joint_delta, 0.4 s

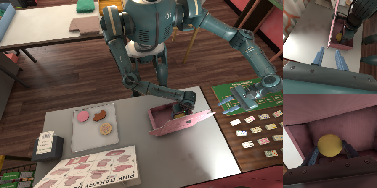R joints 61 -5 -69 58 54 -92 55, 501 60 54, 0 0 -100, 3 -100 0, 74. L joints 77 44 -70 64 115 -82 -72, 577 221 220, 2 -65 -76, -100 -2 -1, 35. Torso joints 367. Base. Camera 729 -234 831, -48 12 -87, 26 97 -1

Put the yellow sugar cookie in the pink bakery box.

R474487489455481546480498 B500500500
